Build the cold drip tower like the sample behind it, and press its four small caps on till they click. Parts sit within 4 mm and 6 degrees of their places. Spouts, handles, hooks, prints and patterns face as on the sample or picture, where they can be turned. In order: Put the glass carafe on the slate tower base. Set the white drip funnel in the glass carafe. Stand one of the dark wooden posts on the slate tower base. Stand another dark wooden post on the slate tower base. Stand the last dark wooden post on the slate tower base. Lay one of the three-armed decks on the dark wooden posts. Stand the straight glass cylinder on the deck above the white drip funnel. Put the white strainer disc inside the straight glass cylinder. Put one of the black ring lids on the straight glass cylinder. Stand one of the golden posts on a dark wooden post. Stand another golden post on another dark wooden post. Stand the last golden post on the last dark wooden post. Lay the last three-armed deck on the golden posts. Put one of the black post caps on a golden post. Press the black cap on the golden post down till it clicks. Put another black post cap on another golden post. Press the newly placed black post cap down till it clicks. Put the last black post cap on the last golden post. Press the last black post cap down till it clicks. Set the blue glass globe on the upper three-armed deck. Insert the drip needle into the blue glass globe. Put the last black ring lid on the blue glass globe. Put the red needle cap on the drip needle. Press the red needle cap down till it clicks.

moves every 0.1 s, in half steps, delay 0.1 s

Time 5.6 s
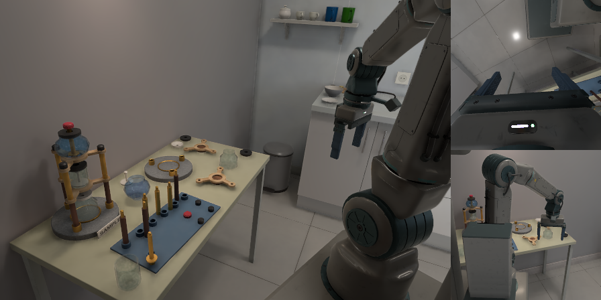C526 R590591434501600501427501431110e585493355

hold
B500500495
B500500482
B500500463
R502500500 B500500447
B500500437
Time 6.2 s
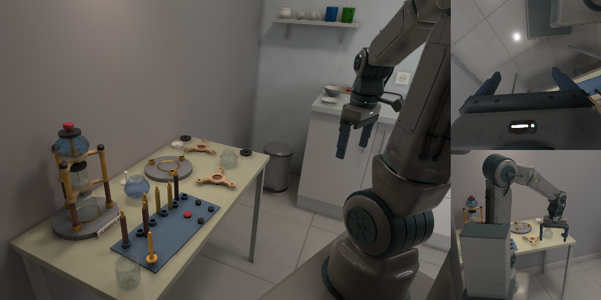C526 R598591434501600501421501438110e586493356

B500500433
B500500434
B500500440
B500500452
B500500468
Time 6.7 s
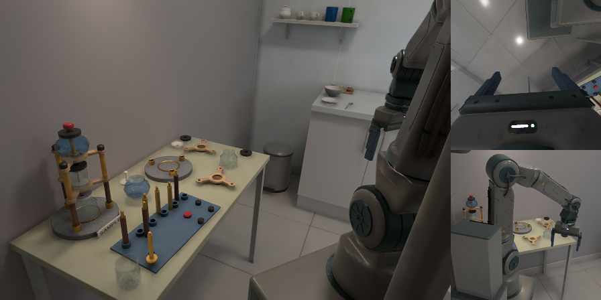C526 R617591429501600500410501457110e589493356

B500500486
R498500500 B504500494
B513500490
B523500479
B532499467
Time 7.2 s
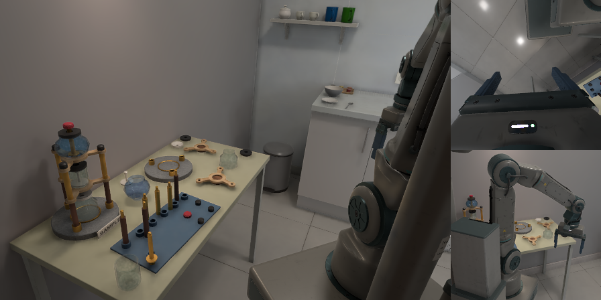C526 R620591432501600500407501462110e587493361

B541498457
R502500502 B549498450
B556497446
B561497441
B565496435
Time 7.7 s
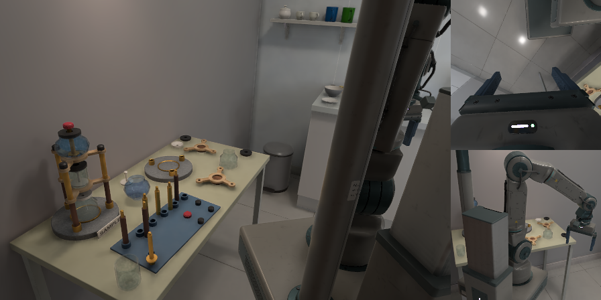C526 R627591451501600500402501481110e581493387

R500500500 B568496433
B569495432
B569495433
B567496434
B564496438
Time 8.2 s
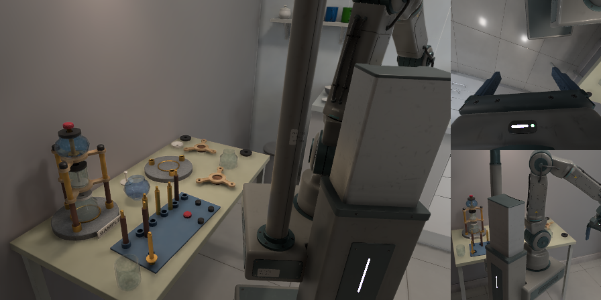C526 R641591473501600500400501506110e581493422

B560496442
B555497447
B548497455
B540498462
B531498470
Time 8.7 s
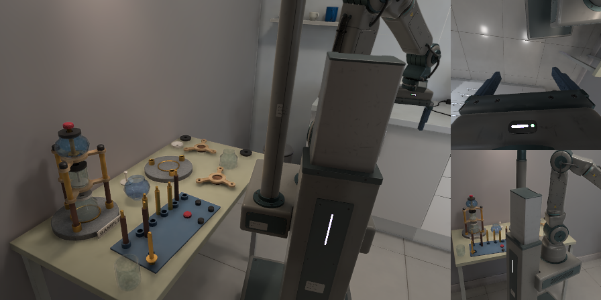C526 R656591487501600500403501525110e587493449

B522499481
B512499490
R498500500
hold
hold
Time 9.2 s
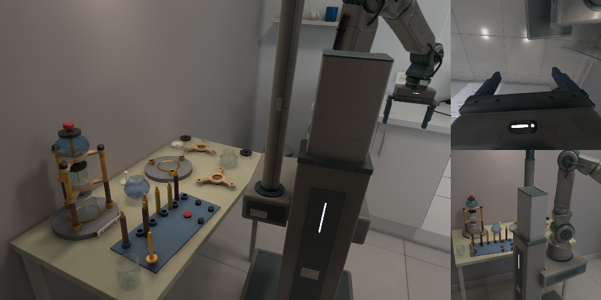C526 R659591491501600500404501528110e589493455

hold
hold
R489498509500498500464 B500500500
R477498523500496500500
R454498542500492500500
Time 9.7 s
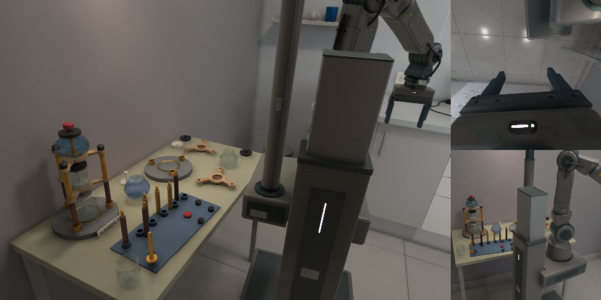C526 R657591493501600500404501527074e588493454

R435500555500488500500
R421502560500484500500
R413508560500482500500
R409510559500482502500
R405512555500484502500
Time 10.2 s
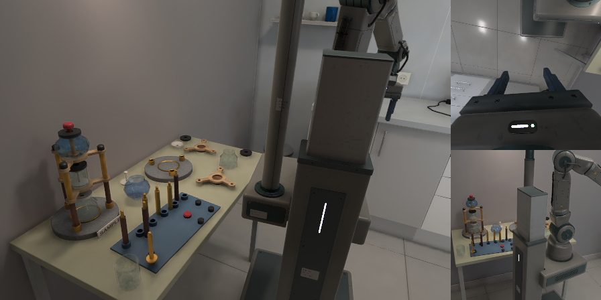C526 R636592509501600500401501513074e585493449

R403516551500484502500
R403518549502482500500
R402522545502482500500
R402522543500482502500
R400524539500484502500
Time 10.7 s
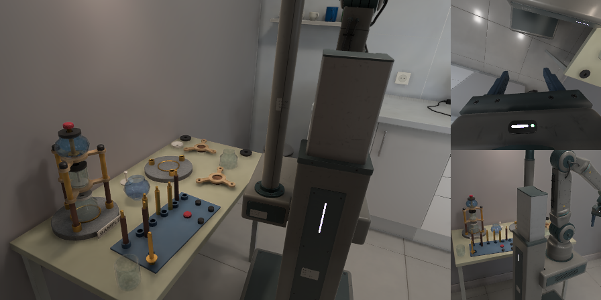C526 R610598521501600500400501497074e585493451

R400526537500484502500
R398528533500482502500
R398530531502482502500
R398532529502484502500
R399532525500484502500
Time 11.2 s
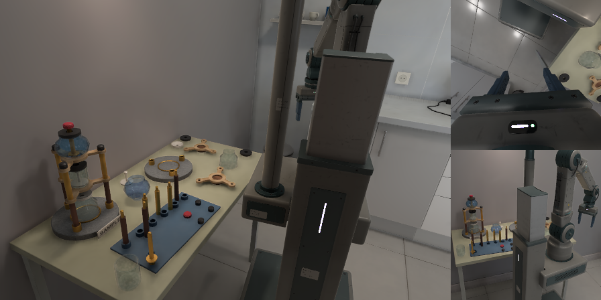C526 R583605530501600500402501482074e585492461

R399534523500482502500
R397536519500482500500
R397538515500482500500
R397540513500482502500
R400542507500484502500
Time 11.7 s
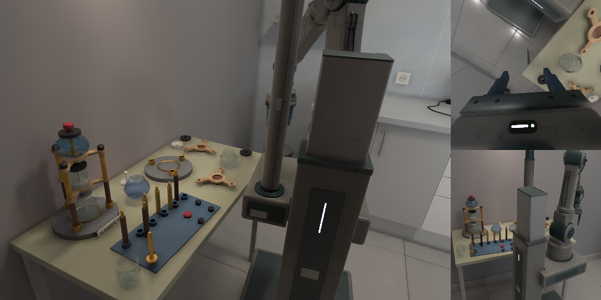C526 R555615535501600499406501466074e582494480

R400544505502484502500
R400546501502482502500
R402546495500482502500
R402548491500484500500
R407550487500484500500
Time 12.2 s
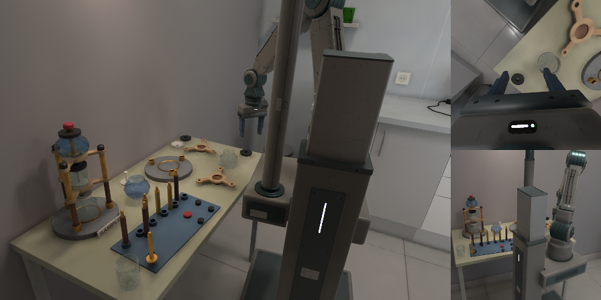C526 R528628535501600500413501452074e571501498

R421550484500486502500
R441544485500490502500
R465532488
R482520493
R494510498
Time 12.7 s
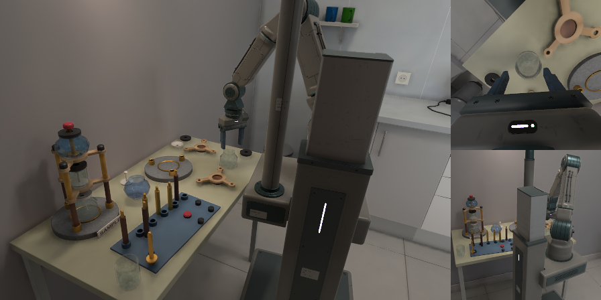C526 R514638531500600500416500445074e559508506

hold
hold
hold
hold
R498506502
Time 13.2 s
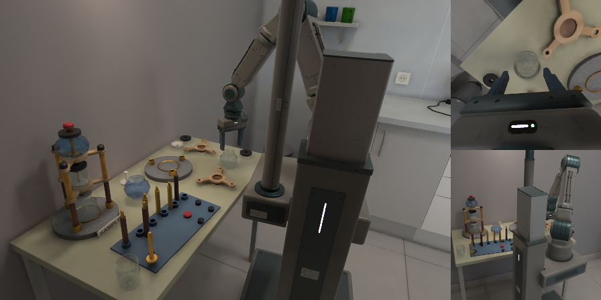C526 R514638532500600500416500445074e559509506

R494514504
R492524506
R494528506
R496524504
R498516502
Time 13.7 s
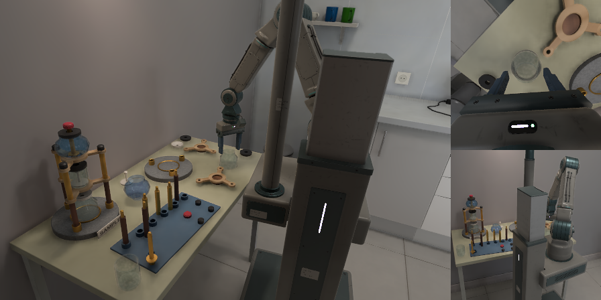C526 R512644533500600499416500445074e555512510

R500508500
hold
hold
R502498500500498500472
hold
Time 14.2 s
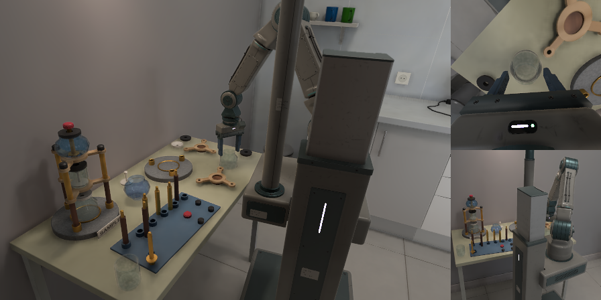C526 R512645533500600500417500445070e555513510

R500500500
hold
hold
R500500498500500500494
hold
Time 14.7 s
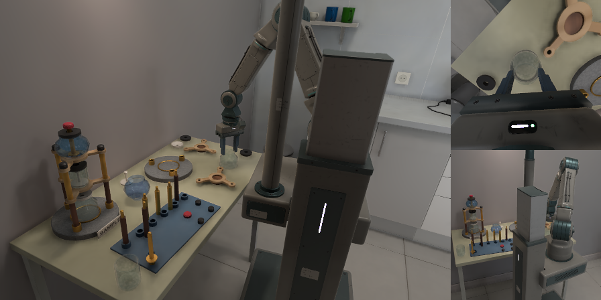C526 R512645533500600500417500444051e555513510

hold
hold
R500488504
R493472510
R475454517
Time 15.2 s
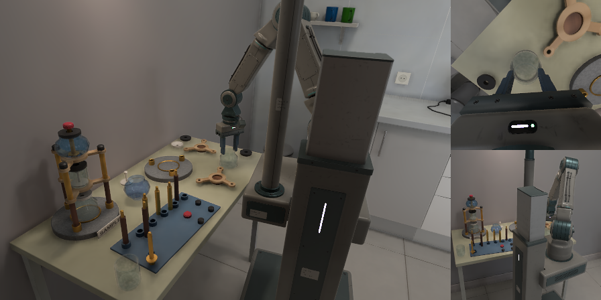C526 R511642534500600500417500444051e556512509

R453444518
R432442504
R417446486
R407454469
R406464459
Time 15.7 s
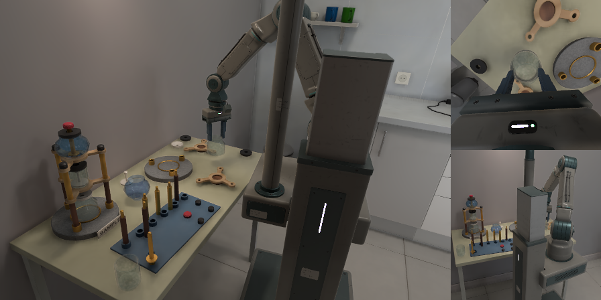C526 R493628533500600500417500444051e552511505

R406474455
R406482453
R404490455
R404500457
R404518465
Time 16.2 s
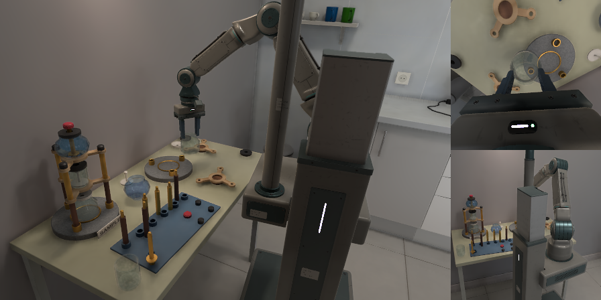C526 R467624521501600500417500444051e538517502

R409534473
R433548484
R460552494
R482540499
R492524500
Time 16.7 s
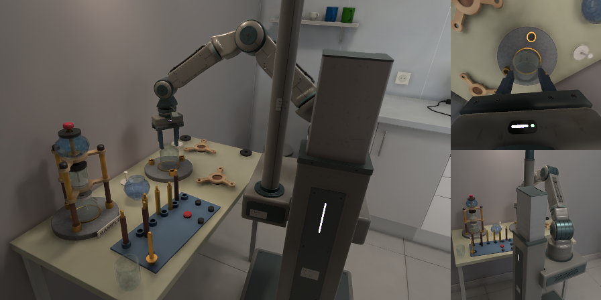C526 R451636517500600500417500444051e524529503

R500510500
hold
hold
hold
hold
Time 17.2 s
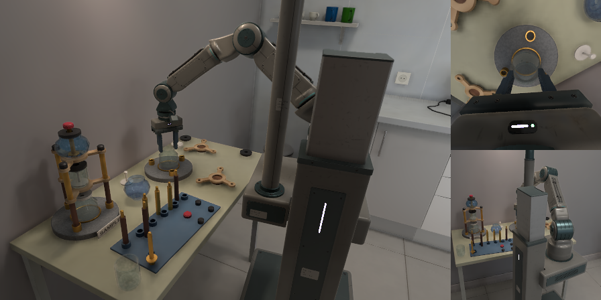C526 R451637517500600500417500444051e524530503

R500500500
R500504502
R500508502
R502510500
R502510500
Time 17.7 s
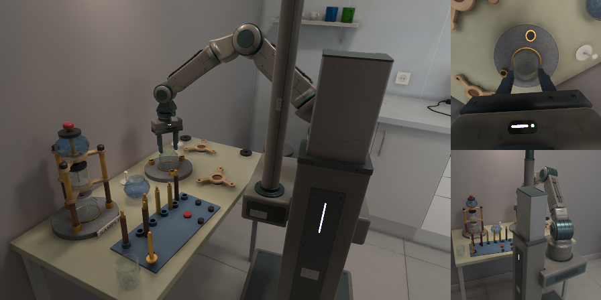C526 R451638517500600500417500444051e523531503

R500510500
R500508500
R500504500
hold
hold
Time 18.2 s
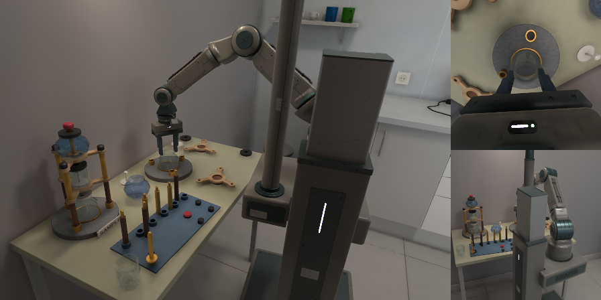C526 R451640517500600500417500444051e523532504

R502502500500502500513
hold
hold
hold
hold
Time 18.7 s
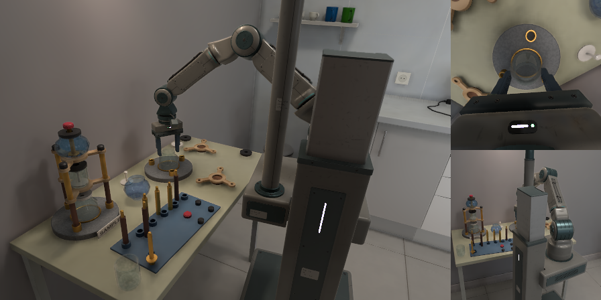C526 R451641517500600500416500445064e523532504

hold
R500486500
R502470504
R509456522502498502500
R518456547506498504513
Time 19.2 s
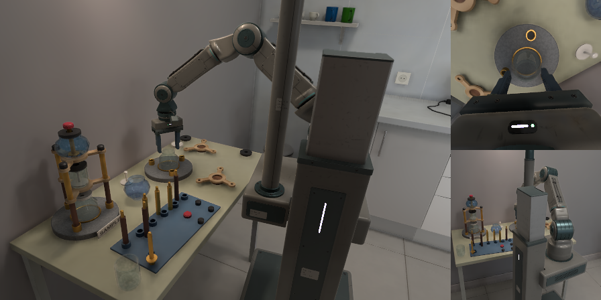C526 R452635519499600500417500445064e525529504

R518476579510496507500
R511504601514496509500
R502524610515496511500
R497532606517496513500
R495536606517496513500
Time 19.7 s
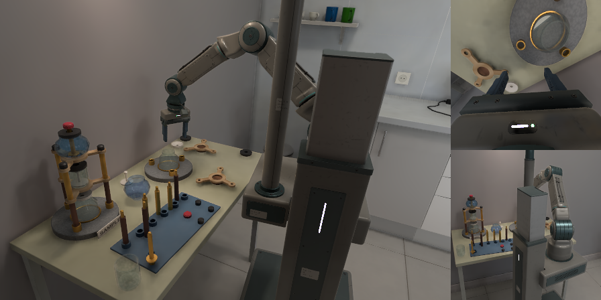C526 R455636545491599512419500442077e529530510

R491538604517494513500
R489542604515494511500
R485542597515496511500
R486540583513498511500
R487534563510498509500
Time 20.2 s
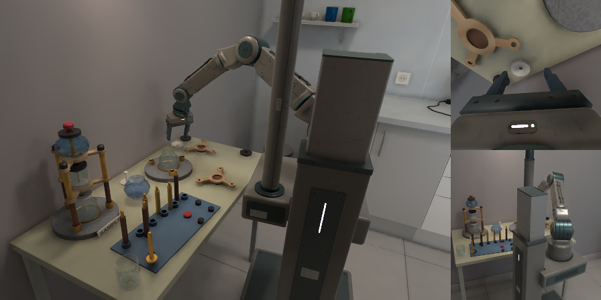C526 R452647571481595525421500438077e527542520

R492526538506498504500
R497520518
hold
hold
hold
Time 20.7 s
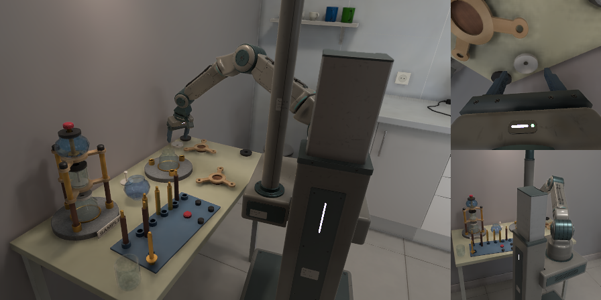C526 R450651576479594527422500438077e526547522

R500500500
hold
hold
hold
R500506500
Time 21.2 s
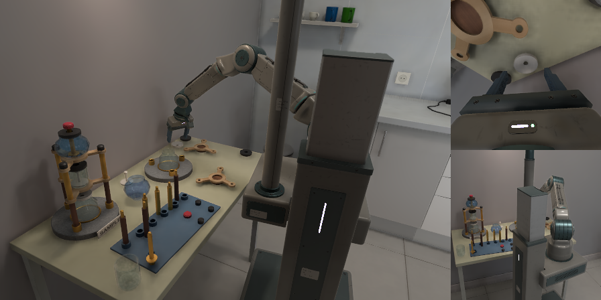C526 R450651576479594527422500438077e526547522

R498516498
R498526498
R500528500
R500522500
R500514500
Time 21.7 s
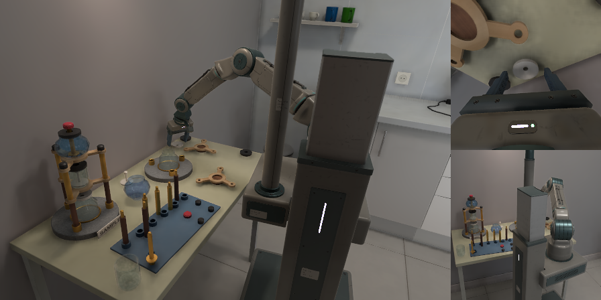C526 R450657576479594527422500438077e524551523

hold
hold
R500500498500500500474
hold
hold
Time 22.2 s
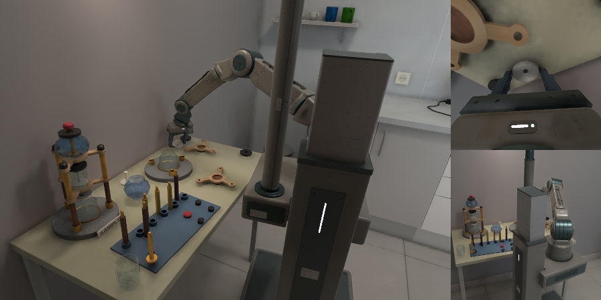C526 R450658576479594527422500438053e524552523

hold
hold
hold
R500486496
R499472490
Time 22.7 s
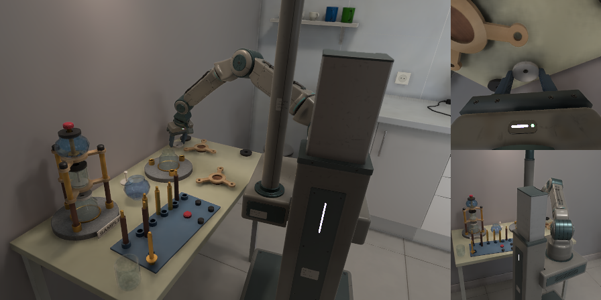C526 R450657576479594527422500438054e524551522

R498452470e511458483
R497440446e512442471
R500434426
R502436414
R505442408
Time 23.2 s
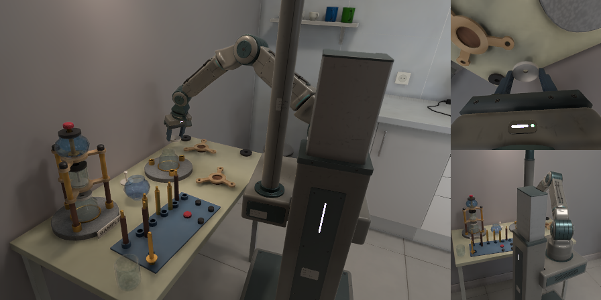C526 R450642560478594527422500438054e526535513

R507446406
R507454402
R507462398
R507474394
R505484396
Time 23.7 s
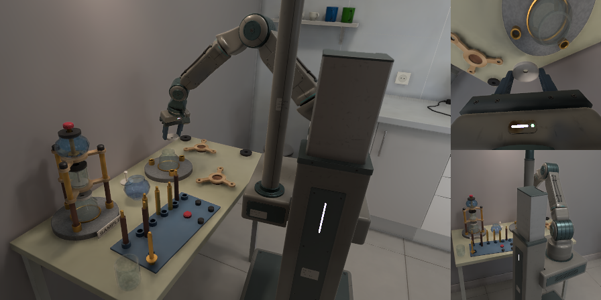C526 R451631533478594527422500438054e529521495

R503500412
R498516432
R496522460
R497518484
R500510496
